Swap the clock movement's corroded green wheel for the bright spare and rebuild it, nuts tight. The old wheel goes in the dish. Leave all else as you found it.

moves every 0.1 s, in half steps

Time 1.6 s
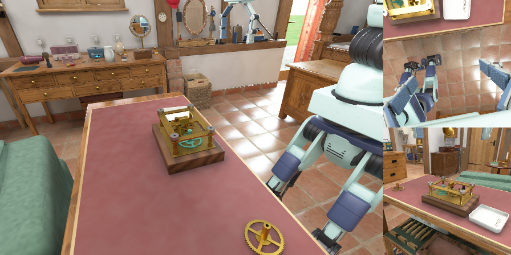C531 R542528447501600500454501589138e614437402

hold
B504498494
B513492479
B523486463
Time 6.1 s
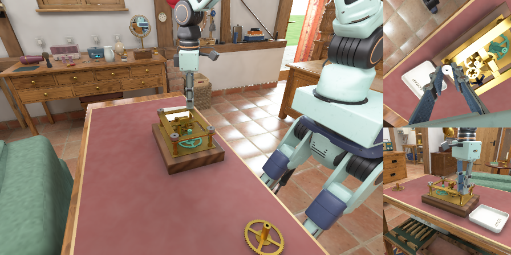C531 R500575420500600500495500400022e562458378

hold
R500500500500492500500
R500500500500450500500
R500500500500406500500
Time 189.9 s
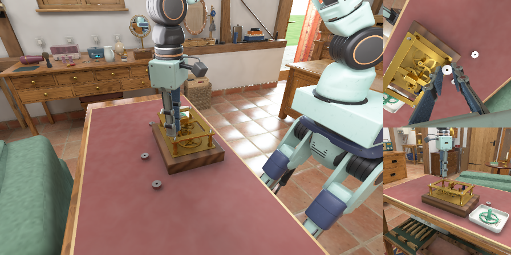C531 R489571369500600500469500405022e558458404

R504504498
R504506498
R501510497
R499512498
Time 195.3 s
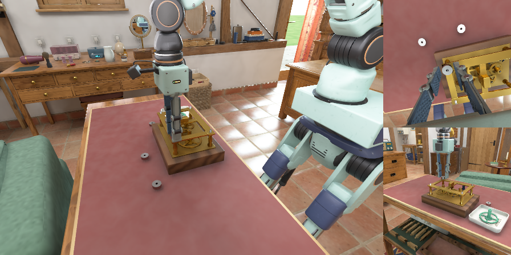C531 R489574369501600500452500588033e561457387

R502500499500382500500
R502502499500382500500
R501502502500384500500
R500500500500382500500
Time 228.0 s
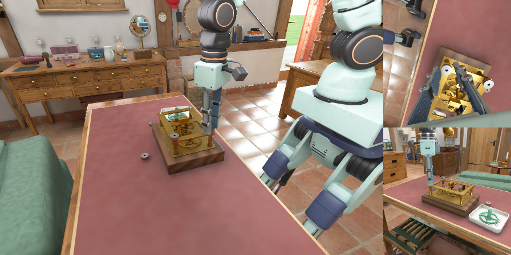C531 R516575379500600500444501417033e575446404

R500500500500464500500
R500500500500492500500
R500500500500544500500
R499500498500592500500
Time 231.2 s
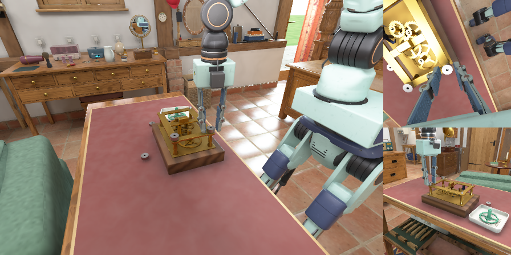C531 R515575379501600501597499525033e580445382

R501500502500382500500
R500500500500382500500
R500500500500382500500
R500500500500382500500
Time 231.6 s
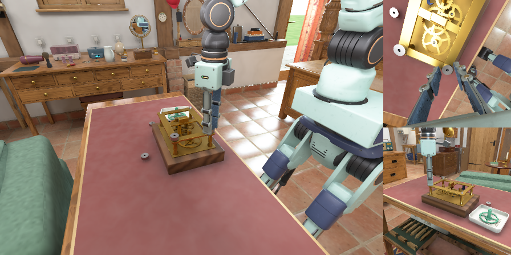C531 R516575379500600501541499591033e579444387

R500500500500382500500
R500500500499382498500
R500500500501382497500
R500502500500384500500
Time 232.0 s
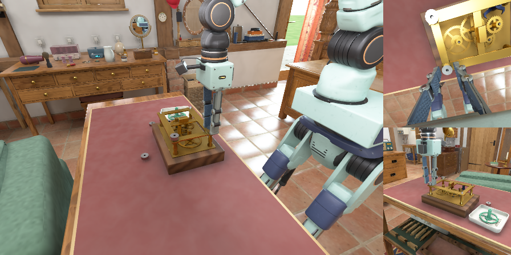C531 R516575379501600501455500589033e578444392

R499500498500382500500
R500500500500382500500
R500500500500382500500
R500500500500382500500
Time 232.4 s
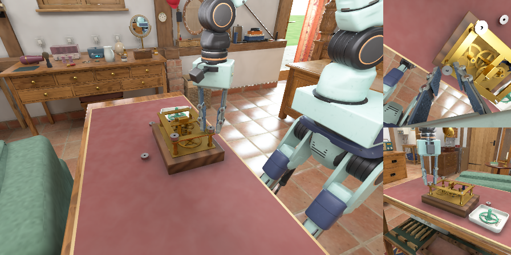C531 R516575379501600500402501521033e577445397

R500500500500382500500
R500502500500382500500
R500502500502382499500
R500500500502388499500
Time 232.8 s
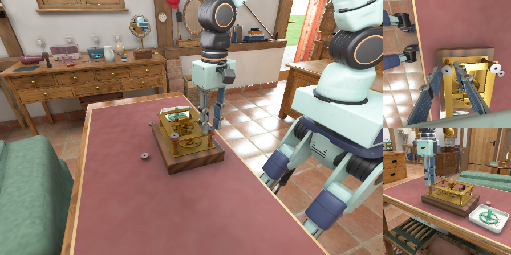C531 R516575379501600500416501446033e576445402

R500500500500410500500
R500500500500436500481
R500500500500462500500
R500500500499482498500
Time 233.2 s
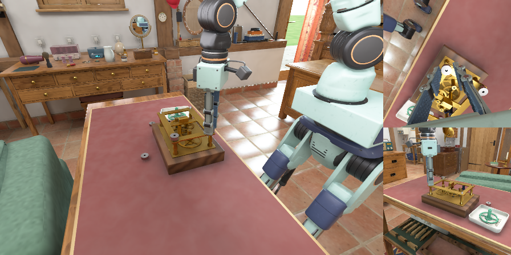C531 R516575378500600501465501407027e575446405

hold
R501500497500500500500
hold
hold
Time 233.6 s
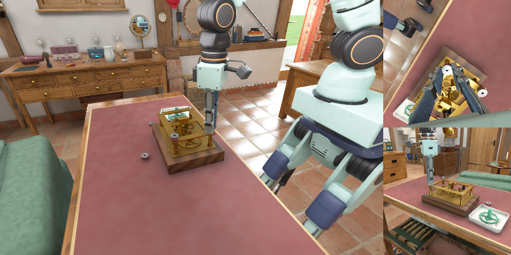C531 R516575379501600501467501406022e575446406

hold
hold
R501500497500544500500
R501500497500590500500
R499500498500608500500
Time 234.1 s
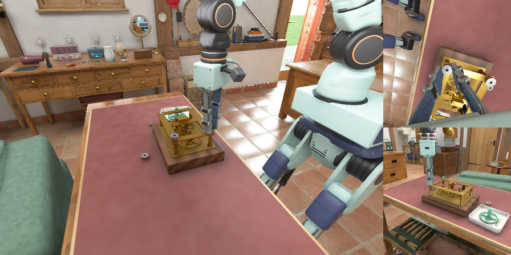C531 R516575379501600501431501428022e575446404

R499500498500610500500
R499500498501612502500
R499500498501610502500
R499498498498608501500
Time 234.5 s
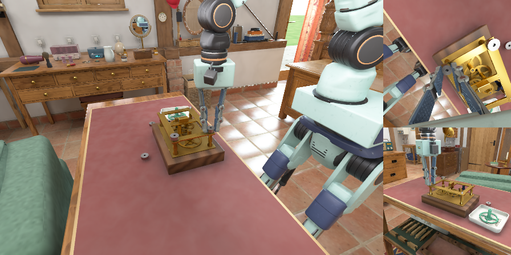C531 R516575379501600501400501492022e576445398

R499498498498608501500
R499498498499610503500
R499498498501608502500
R499498498500608500500
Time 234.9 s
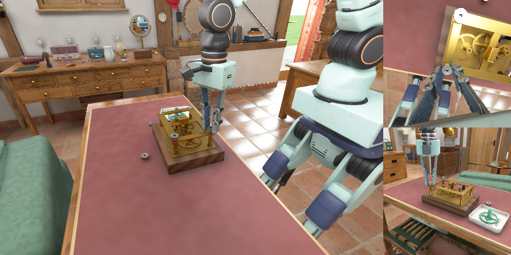C531 R516575379501600500426500567022e578445394

R499498498500610500500
R499498498500608500500
R499498498501606502500
R499498498501608502500
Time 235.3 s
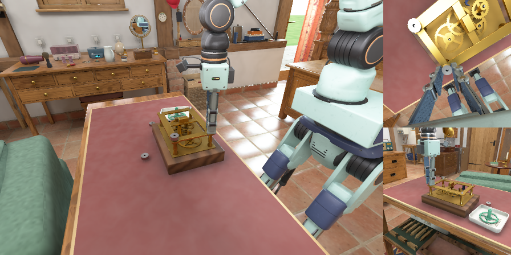C531 R516575379501600501498499600022e578445389

R499498498500610500500
R499498498500608500500
R500498500500608500500
R500498500501608502500
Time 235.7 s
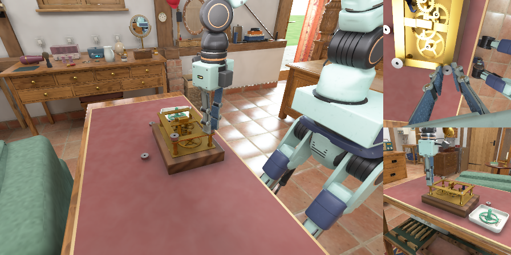C531 R516575379501600500572499569022e579445385

R500498500501608502500
R500498500500608500500
R500498500500606500500
R500498500500598500500
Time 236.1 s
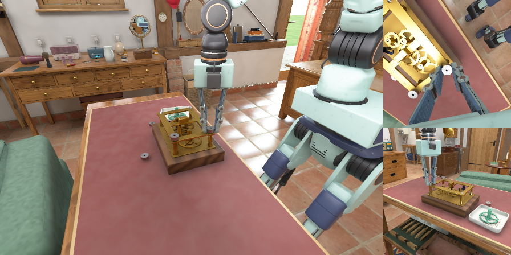C531 R515575379501600501600499495022e580446380

R500498500500584500500
R500498500500570500500
R500498500500556500500
R500498500500532500500
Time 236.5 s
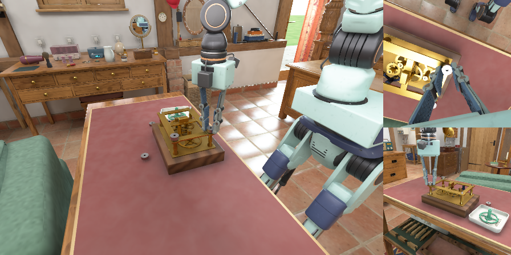C531 R515575379501600500583499445022e581446376

hold
hold
R500498500500502500511
hold
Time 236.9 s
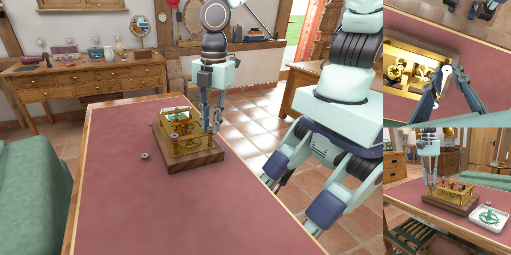C531 R515575379501600500580499441028e581446376

hold
hold
R500498500
R501490502
R501478502
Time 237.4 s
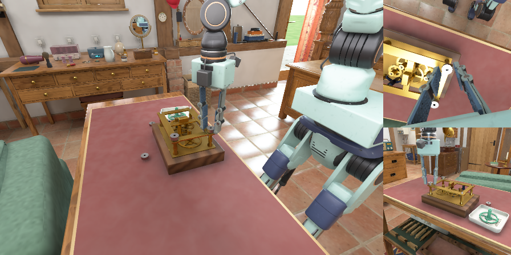C531 R515574379501600500580499440033e581446376

R500472500
R493472499500494500500
R466482498500468500500
R440496499502438499500
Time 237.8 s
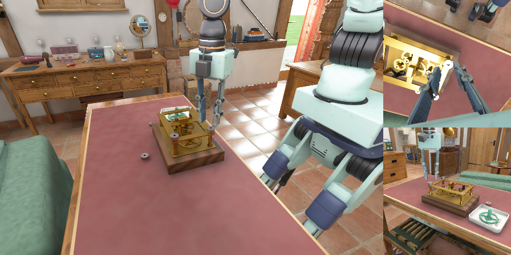C531 R514569379501600500583499444033e582445378

R411502497502412499500
R390500495500394500500
R382500497498388501500
R382504497498386501500
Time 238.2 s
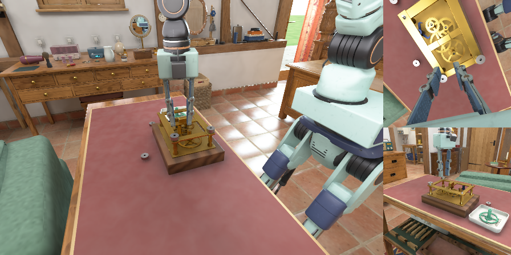C531 R490569378502600501598498520033e566455378

R382516497498384501500
R389534498499386503500
R416558499499386503500
R444576497499386503500
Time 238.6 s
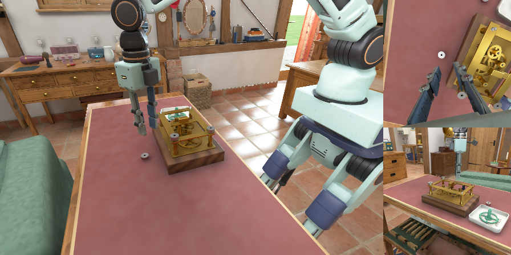C531 R468576377502600501547498588033e547471384

R471580498499386503500
R489572501499390503500
R500548500499412503500
R502526499500438500500
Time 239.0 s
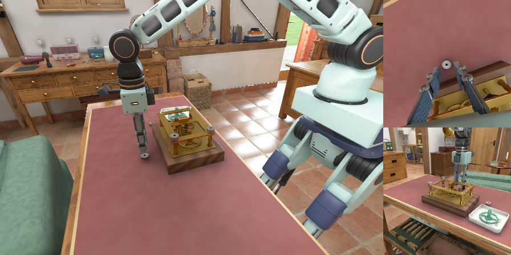C531 R464591377501600501472500596033e540480389

R499508498500466500500
hold
hold
R502500499
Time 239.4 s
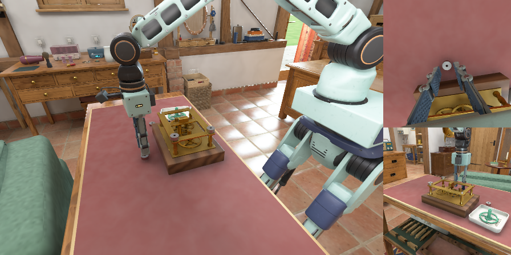C531 R464592377501600501458500591033e540481390

R502502499
R500508500500504500500
R500516500500506500500
R500526500
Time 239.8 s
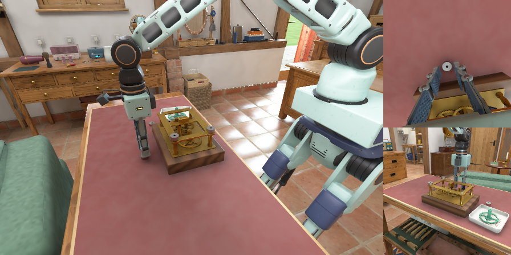C531 R464595377501600501460500592033e540481390

R500530500500502500500
R500524500
R499514498500500500481
R500504500501498502500
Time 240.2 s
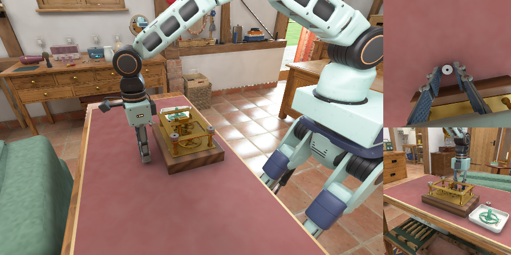C531 R464599377501600501461500592033e538484389

R500500500501494502500
hold
hold
hold
hold
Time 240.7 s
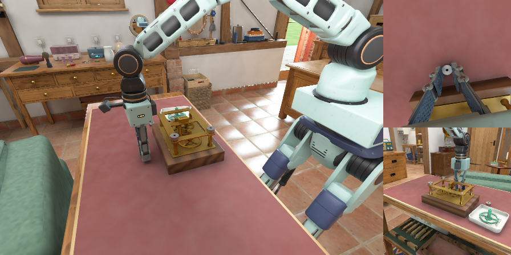C531 R464599377500600501458499591022e538484389

R500492500
R500480500500496500500
R502456504500484500500
R504436509499464498500
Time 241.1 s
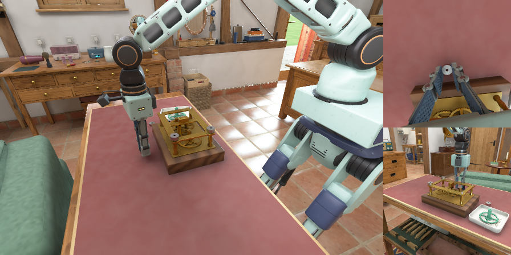C531 R464592377500600501450499587022e540481390

R509420529499434498500
R516416554500408500500
R527418582500396500500
R533428597501394497500
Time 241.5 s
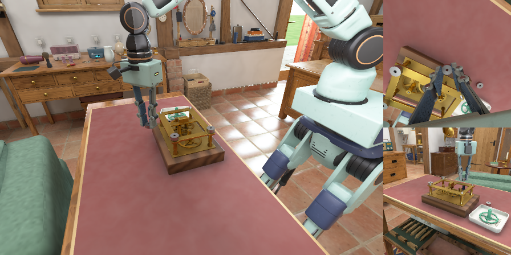C531 R469575391500600501406500535022e547469401

R534450603501392497500
R532474598501392497500
R524492577501394497500
R514498551501396497500
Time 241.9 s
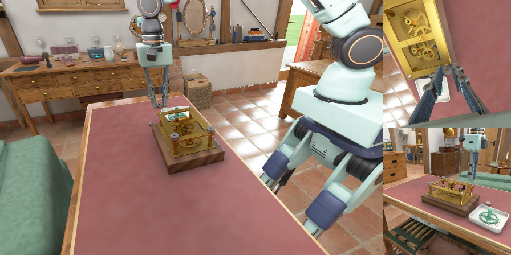C531 R474569409500600500406501466022e554463416

R507502525502404499500
R502506508500420500500
R500508500500452500500
R500510500500482500500
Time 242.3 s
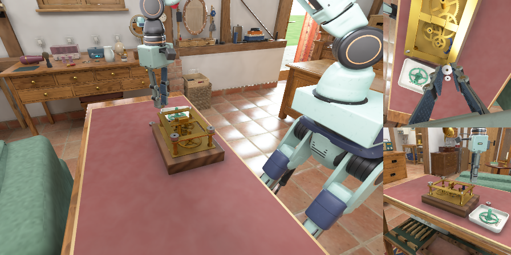C531 R475571412501600500441501419022e555464422

R500506500
R500502500500500500500
hold
R500500500
hold
R500502496
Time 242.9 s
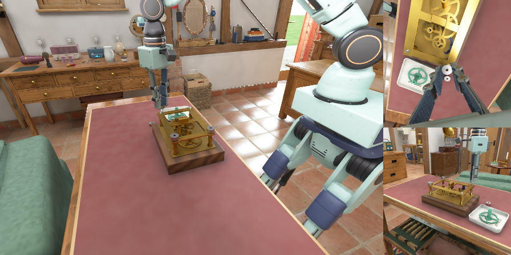C531 R475571412501600500441501419022e554465422

R500502491
R501506493
R501510497
R500512500
